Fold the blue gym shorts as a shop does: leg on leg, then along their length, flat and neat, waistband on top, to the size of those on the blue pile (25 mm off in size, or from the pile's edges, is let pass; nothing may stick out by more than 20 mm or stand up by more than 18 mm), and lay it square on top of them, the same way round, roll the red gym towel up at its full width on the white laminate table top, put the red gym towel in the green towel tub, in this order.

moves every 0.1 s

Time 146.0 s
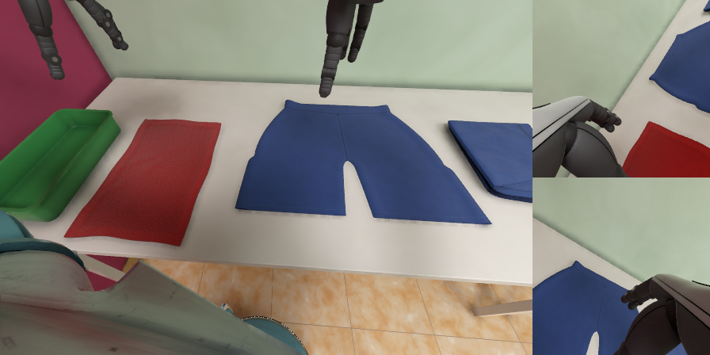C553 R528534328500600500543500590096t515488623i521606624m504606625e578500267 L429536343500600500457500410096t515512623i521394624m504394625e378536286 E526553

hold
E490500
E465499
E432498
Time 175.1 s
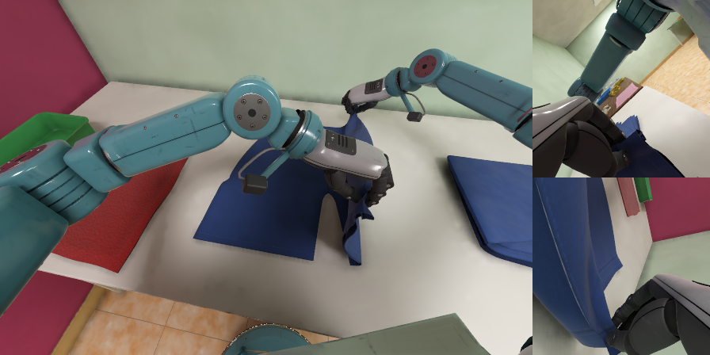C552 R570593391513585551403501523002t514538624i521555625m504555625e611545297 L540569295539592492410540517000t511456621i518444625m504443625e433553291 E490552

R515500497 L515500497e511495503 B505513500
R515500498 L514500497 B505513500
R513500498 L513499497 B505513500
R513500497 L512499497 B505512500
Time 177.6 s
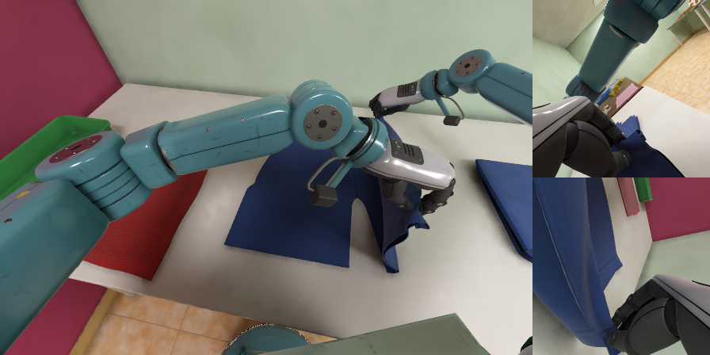C552 R589593388513585551403501523002t514538624i521555625m504555625e617545291 L559569292539592492410540518000t511456621i518444625m504443625e450550292 E490552

hold
L500500500
hold
hold
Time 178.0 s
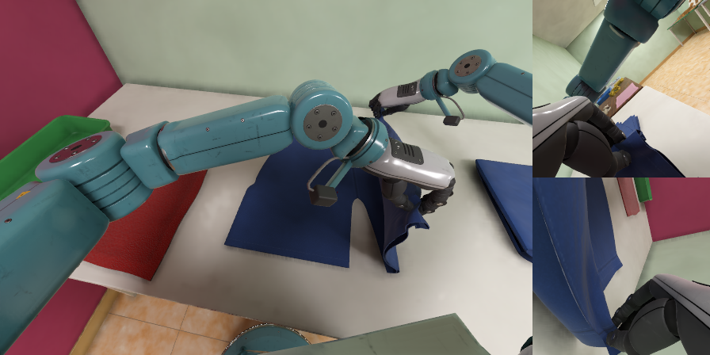C552 R589593388513585551403501523002t514538624i521555625m504555625e617545290 L559569292539592492410540517000t511456621i518444625m504443625e450550292 E490552

hold
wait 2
R496499501500500499500 L496500500
R492498501500500498500 L491501501500500499500e489497501
R487496502499500497500 L485503502e481494502
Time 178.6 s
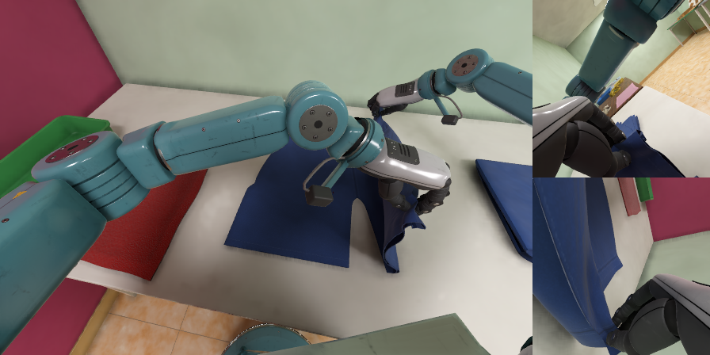C552 R587593388514585551403502523002t514538624i521555625m504555625e616545291 L557569292539592492410540517000t511456621i518444625m504443625e448550292 E490552

R483495503499500497500 L480505504500500498500e477494502
R479497504499499496500 L476506504499500498500e474502500
R477497504499499495500 L474507504499500498500e473509497
R476497504498500494500 L474508504499500498500e474513495
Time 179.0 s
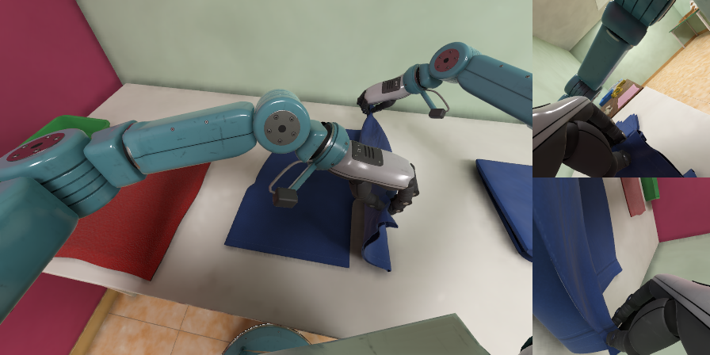C552 R579591389519585550403509522002t514538624i521555625m504555625e613543294 L548572293542590492411543517000t511456621i518444625m504443625e437550292 E490552

R477497504498500494500 L474509505500500497500e474513493
R478499504498500495500 L475510505
R479500504499500495500 L475510504499500498500
R480501503499499495500 L476511504499500498500
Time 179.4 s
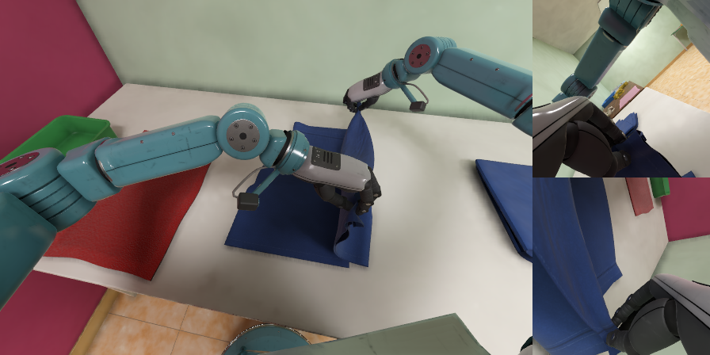C552 R570591391526584548404517522002t514538624i521555625m504555625e607541300 L537576295545589492413546517000t511456621i518444625m505443625e426556289 E490552

R480501503498499495500 L476512504499500498500
R481502503498500495500 L477514504500500498500
R482504503498500495500 L477515504500500498500
R483506503498500496500 L478516504499500498500
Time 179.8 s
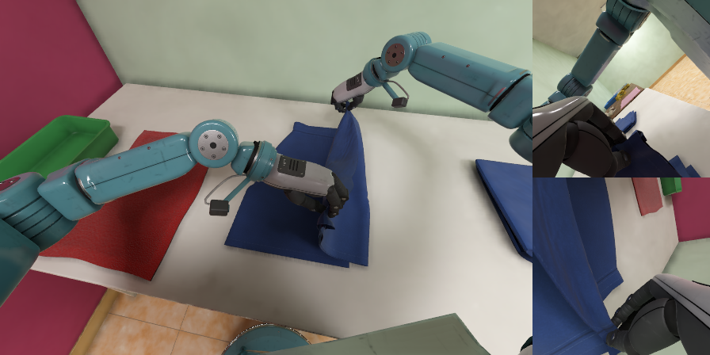C552 R562592392532583546405525521002t514538624i521555625m504555625e601541304 L527582297548587491414549516000t511456621i518444625m505443625e418563284 E490552

R483507502498500496500 L478517504499500498500
R483509502499500495500 L479518504499500498500
R484510502499500495500 L479519504500500498500
R484511502498500495500 L479520504500500498500
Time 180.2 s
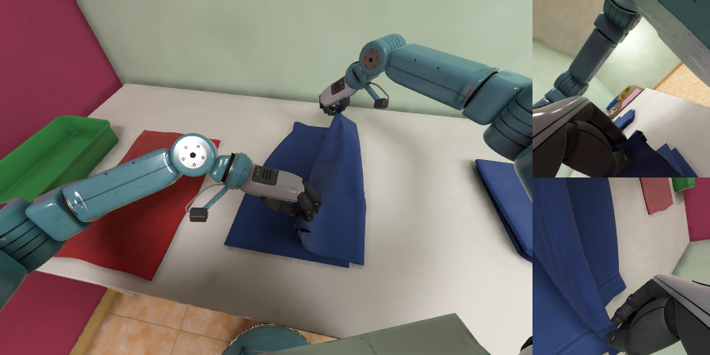C552 R555595393537582544407531520002t514538624i521555625m504555625e594541308 L518589299551586491416552516000t511456621i518444625m505443625e411569277 E490552

R485511502498500495500 L479520504499500498500e487510486
R484511502498499495500 L480519504499500498500
R485511502498500496500 L480518503500500498500
R485512502498500495500 L480519503500500498500
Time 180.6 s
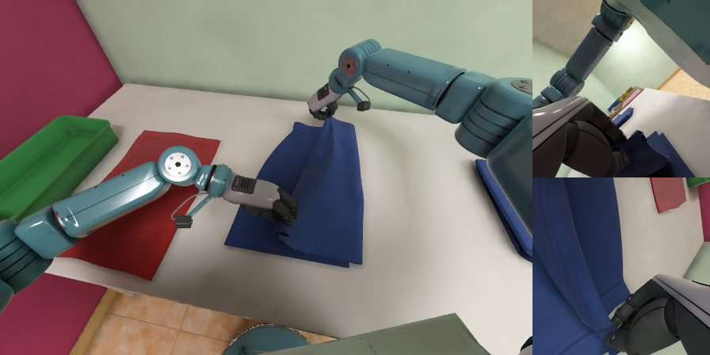C552 R549600394543581541410538519002t515538624i521555625m504555625e585542311 L509597300554584490418555515000t511456621i518444625m505443625e406574271 E490552

R485513502498500495500 L480519503
R485514502498499495500 L480519504499500498500
R486515502499499495500 L480519504
R487514502499500495500 L482518503500500498500
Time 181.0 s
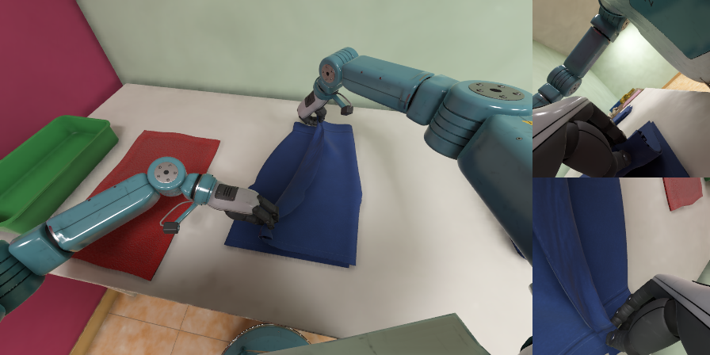C552 R543606394548578539413546517002t515538624i521555625m504555625e575545313 L501605302556582489419557515000t511456621i518444625m505443625e403578265 E490552

R489513502499500496500 L485515503
R492510501499500497500 L489512502500500499500
R495507501 L492508502
R497504501500500499500 L496504500
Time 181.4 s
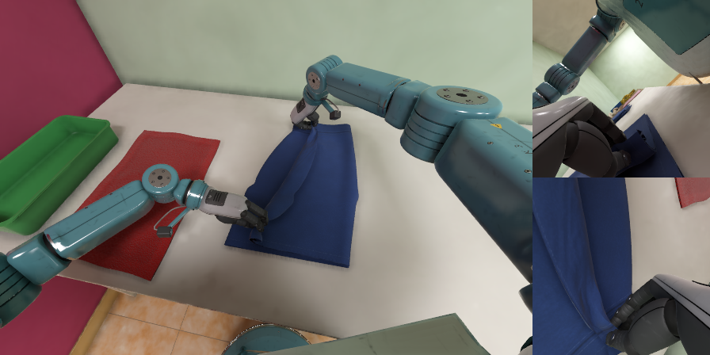C552 R539610395552576538415550516002t515538624i521555625m504555625e567547314 L496611303558581490420558515000t511456621i518444625m505443625e403581262 E490552

hold
hold
L500500500
hold
R500500500500500502500 L499501499500500501500
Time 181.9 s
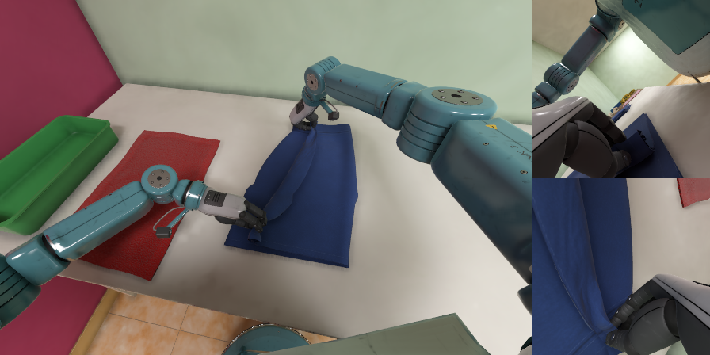C552 R539611395552576538415550516002t515538624i521555625m504555625e566547314 L495611303557581490420558515000t511456621i518444625m505443625e402581262 E490552

R499500500500500503500 L499502498500501503500
R499501500500500504500 L499502498500501504500
R498501500500500504500 L499502499501500504500
R499500500500500503500t502512496i500493497m500498499 L498501499501500504500t507482493i501516494m500509496
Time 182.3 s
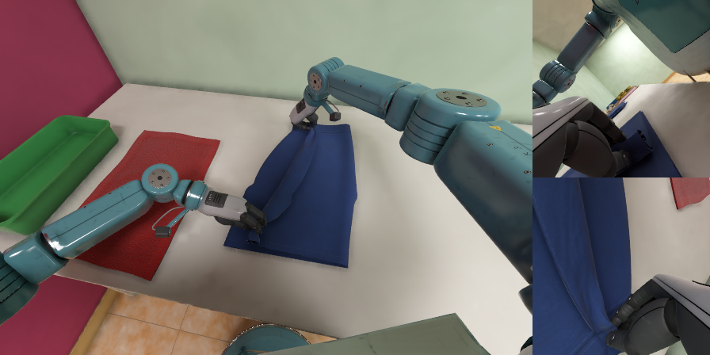C552 R538611395548579538413546517002t515538624i521555625m504555625e568548314 L495612302553584490417554516000t511456621i518444625m505443625e402579263 E490552

R499499501501500503500t501503499i500499499m500501500 L498500499501500504500t505498499i502505498m500502498
R498500501501500504500t500496500i500505500m500505500 L498499500500500504500t504509503i502497500m500498500e496491505
R498500500501500504500t500497500i500503500m500503500 L498500501500500504500t504510503i502497500
R498499500501500503500t500492500i500507500m500507500 L497500501501500504500t504513502i501493500m500495500
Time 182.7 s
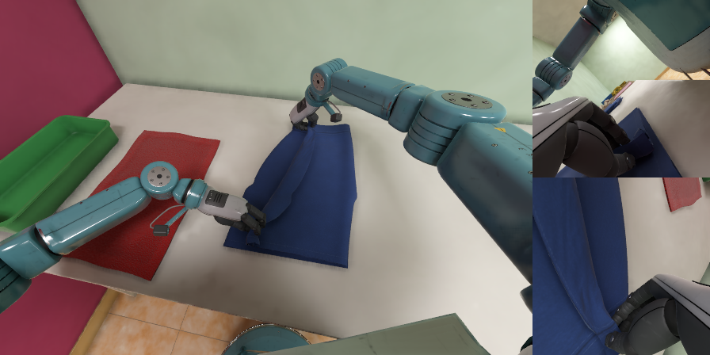C552 R538611395544581539410541517008t515535624i521559625m504559625e570548313 L494612302548587490414549516007t514463624i521442625m504441625e401576264 E490552

R498499501501500503500t500496500i500503500m500503500e503497500 L498499500501500504500t502506501i501497501m500497500
R497499501500500504500t500494500i500506500m500506500 L498499500501500505500t500506500i500494500m500494500
R498499501500500504500t500498500i500503500m500503500 L498499501501500505500t499501500i500498500m500498500
R498500500501500503500t500494500i500506500m500506500 L497499501501500504500t499505500i500494500m500494500
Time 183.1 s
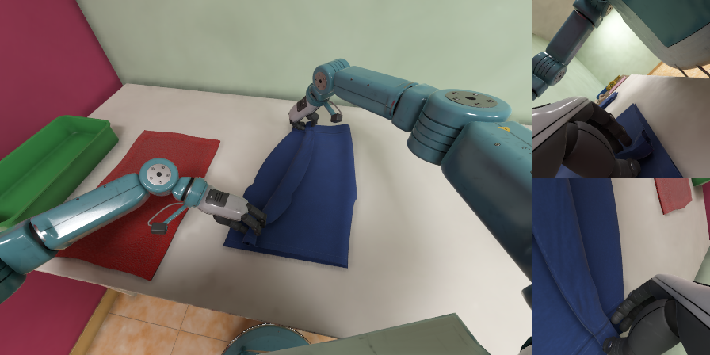C552 R536611396540583540408536517020t515529624i521564625m504564625e571548313 L493612302542590492411543517020t515471625i521436625m504435625e400574266 E490552

R497500500501500503500t501497500i500502500m500502500 L497498501501500504500t500502500i500498500m500498500
R496499500501500504500t501493500i500506500m500506500 L497499500501500504500t500507500i500494500m500494500
R496499501500500504500t500497500i500502500m500502500 L497499500500500504500t500502500i500499500m500499500
R497499501500500503500t500494500i500507500m500507500 L497498501500500504500t500506500i500494500m500494500
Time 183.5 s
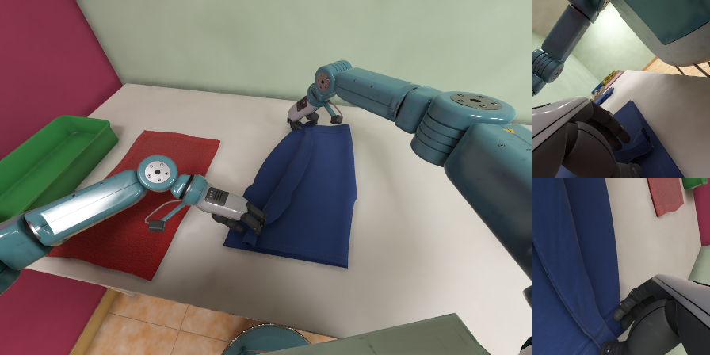C552 R535610396536584540407531518031t515524624i521570625m504570625e573548313 L491612302537593493409537517030t515476625i521431625m504431625e399572267 E490552

R496498501501500503500t500498500i500503500m500503500 L496498501501500504500t500502500i500498500m500498500
R496498501501500504500t500493500i500507500m500507500 L496498501501500504500t500507500i500493500m500493500
R497498501501500503500t500495500 L496498501501500504500t500506500i500494500
R498499500500500502500
